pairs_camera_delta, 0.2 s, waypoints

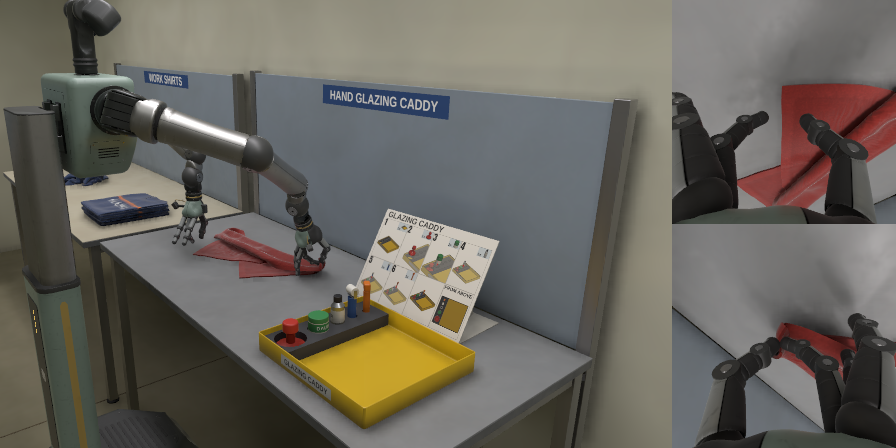R -62 127 1958, 27 81 53, -94 33 -2, 0, tips 0 -14 144, 23 78 145, 0 3 146, -23 78 145. L -525 49 2146, -1 96 30, 40 -27 88, 36, tips 0 28 145, 23 -101 131, 0 -26 147, -23 -102 129. Base. Camera 772, 1 -95 -30

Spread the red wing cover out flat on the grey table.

R: position x=+0 y=+0 z=+0 thumb thumb_x=+0 thumb_y=+25 thumb_z=-13 index index_x=+0 index_y=+1 index_z=+0 middle middle_x=+0 middle_y=-36 middle_z=-27 ring ring_x=+0 ring_y=+0 ring_z=+0 | L: position x=+2 y=+5 z=+6 rotation rx=+0.0 ry=-1.7 rz=-0.5 grip=+1 thumb thumb_x=+0 thumb_y=+0 thumb_z=+0 index index_x=+0 index_y=-2 index_z=-2 middle middle_x=+0 middle_y=+0 middle_z=+0 ring ring_x=+0 ring_y=+0 ring_z=+1 | base forward=+0 left=+0 turn_left=+0.0
